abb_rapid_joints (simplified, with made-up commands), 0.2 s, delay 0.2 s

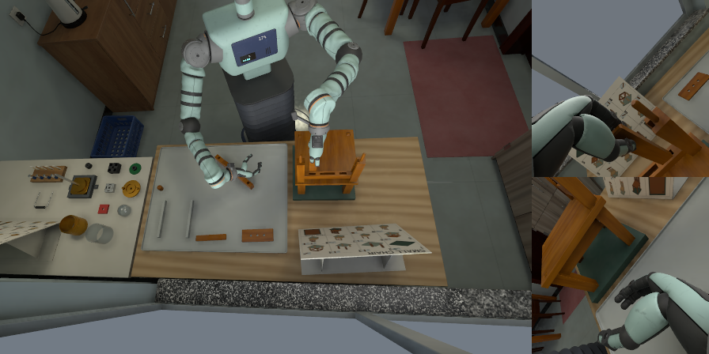R joints 35 35 -18 72 135 -110 70, 450 -160 924, -68 72 -16, 62 44 -65, 42, tips 12 12 105, 18 67 106, 3 67 105. L joints 93 31 -56 64 92 -88 56, 638 31 1151, 0 0 -100, -93 36 0, 3, tips 13 -29 105, 18 -45 106, 3 -46 105. Torso joints 293. Base. Camera 1000 -157 2007, -39 1 -92, 32 94 -12
T_ROB_R: MoveAbsJ [35.0,34.6,-17.7,71.7,134.7,-110.0,69.6], v10, fine, tool0;
T_ROB_R: g_MoveTo 42.4;
T_ROB_R: Set_thumb [12.1,11.7,104.8];
T_ROB_R: Set_index [17.7,66.7,105.8];
T_ROB_R: Set_middle [3.1,66.7,105.5];
T_ROB_L: MoveAbsJ [92.8,31.5,-55.8,64.4,92.2,-88.5,56.1], v10, fine, tool0;
T_ROB_L: g_MoveTo 3.5;
T_ROB_L: Set_thumb [13.3,-29.4,104.5];
T_ROB_L: Set_index [17.7,-44.7,106.1];
T_ROB_L: Set_middle [3.4,-46.2,105.1];
Set_torso [293.1];
Set_base [0.0,0.0,0.0];

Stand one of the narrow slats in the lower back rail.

T_ROB_R: g_MoveTo 42.7;
T_ROB_R: Set_thumb [12.3,11.1,104.7];
T_ROB_R: Set_index [17.6,66.6,105.8];
T_ROB_R: Set_middle [3.1,66.7,105.4];
T_ROB_L: MoveAbsJ [92.2,31.5,-55.9,64.7,91.8,-88.0,56.1], v20, fine, tool0;
T_ROB_L: g_MoveTo 0.0;
T_ROB_L: Set_thumb [15.8,-41.5,100.5];
T_ROB_L: Set_index [16.8,-34.5,102.1];
T_ROB_L: Set_middle [3.7,-43.2,104.0];
Set_base [0.0,-0.2,0.0];
